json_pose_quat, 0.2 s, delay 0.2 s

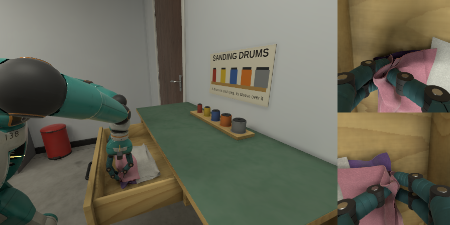R 456 -109 777, -13 -1 -99, -99 -1 13, 0, tips 0 -9 145, 12 8 147, -12 7 146. L 465 119 774, -12 -1 -99, 99 1 -12, 0, tips 0 -1 144, 12 -13 149, -12 -18 145. Base. Camera 481 -656 1160, 30 91 -28, 94 -33 -5
{"right": {"position": [0.456, -0.109, 0.777], "rotation": [0.049, 0.710, -0.701, -0.045], "gripper": 0.000, "thumb": [0.000, -0.009, 0.145], "index": [0.012, 0.008, 0.147], "middle": [-0.012, 0.007, 0.146]}, "left": {"position": [0.465, 0.119, 0.774], "rotation": [0.040, -0.701, -0.710, 0.044], "gripper": 0.000, "thumb": [0.000, -0.001, 0.144], "index": [0.012, -0.013, 0.149], "middle": [-0.012, -0.018, 0.145]}, "base": [0.000, 0.000, 0.000]}

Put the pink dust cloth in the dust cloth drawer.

{"right": {"position": [0.456, -0.110, 0.777], "gripper": 0.033, "thumb": [0.000, -0.027, 0.145], "index": [0.012, 0.026, 0.146], "middle": [-0.012, 0.025, 0.147]}, "left": {"gripper": 0.033, "thumb": [0.000, 0.028, 0.145], "index": [0.012, -0.025, 0.147], "middle": [-0.012, -0.025, 0.147]}}
